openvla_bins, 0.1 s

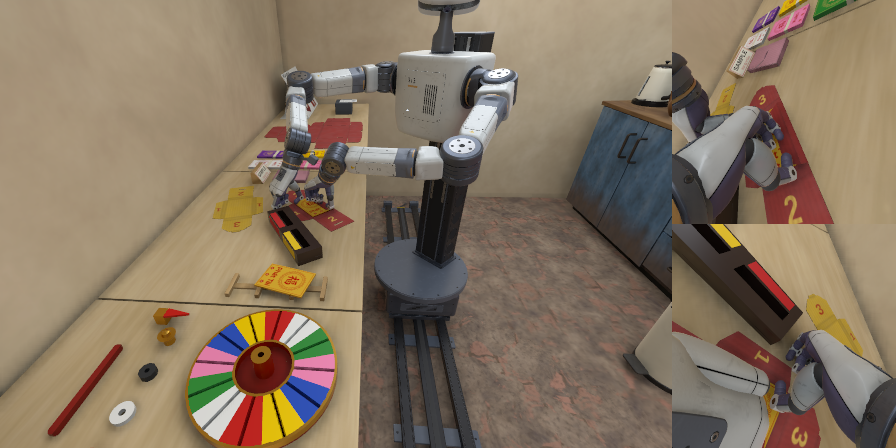R -153 -54 1063, 20 75 63, -76 52 -38, 21, tips 17 22 107, 17 73 108, 6 44 74, -10 40 66, -21 39 59. L -40 -57 1055, 5 86 51, 61 37 -70, 12, tips 17 -27 106, 17 -66 108, 6 -43 74, -10 -40 66, -22 -39 60. Base. Camera 525, -4 -84 -54

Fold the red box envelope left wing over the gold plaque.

129 128 129 128 128 128 57 128 128 128 128 127 128 128 128 128 128 128 128 128 128 128 128 128 128 128 128 128 47 128 128 128 128 128 128 128 128 128 128 128 128 128 128 128 128 128 128
